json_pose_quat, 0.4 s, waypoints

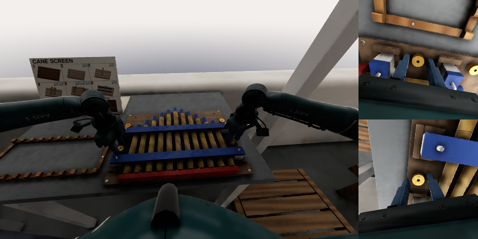R 415 -259 26, -1 2 -100, -37 93 2, 38. L 413 211 25, -1 0 -100, 100 -5 -1, 38. Base. Head -4 42. Camera 113 -6 426, 74 -6 -67, -8 -100 0
{"right": {"position": [0.415, -0.259, 0.026], "rotation": [0.001, 0.190, -0.982, -0.008], "gripper": 0.038}, "left": {"position": [0.413, 0.211, 0.025], "rotation": [0.002, -0.726, -0.688, 0.002], "gripper": 0.038}, "base": [0.000, 0.000, 0.000], "head": [-0.077, 0.732]}

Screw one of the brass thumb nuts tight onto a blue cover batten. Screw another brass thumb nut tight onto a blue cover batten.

{"right": {"position": [0.414, -0.259, 0.019], "rotation": [0.000, 0.190, -0.982, -0.009]}, "left": {"position": [0.412, 0.210, 0.018], "rotation": [0.001, -0.726, -0.688, 0.001]}}
